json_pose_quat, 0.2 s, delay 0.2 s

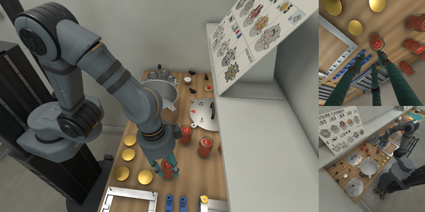R 515 2 134, 21 -1 -98, -19 98 -5, 46. Base. Camera 597 -248 712, -27 65 -72, 94 34 -4
{"arm": {"position": [0.515, 0.002, 0.134], "rotation": [0.106, -0.098, 0.989, -0.016], "gripper": 0.046}, "base": [0.000, 0.000, 0.000]}

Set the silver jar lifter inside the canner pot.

{"arm": {"position": [0.522, 0.120, 0.147], "rotation": [0.102, -0.183, 0.978, -0.008]}}
